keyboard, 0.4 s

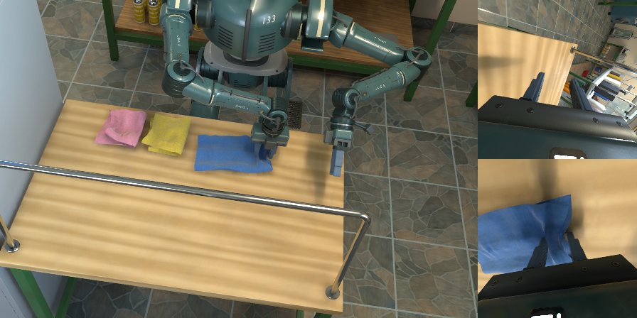R 178 1395 1105, -10 100 0, 100 10 -1, 38. L 363 1253 939, -9 65 -75, -7 -76 -65, 49. Base. Camera 2210, 6 79 61, 100 -7 0

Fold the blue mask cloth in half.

R> a4 j1 x9
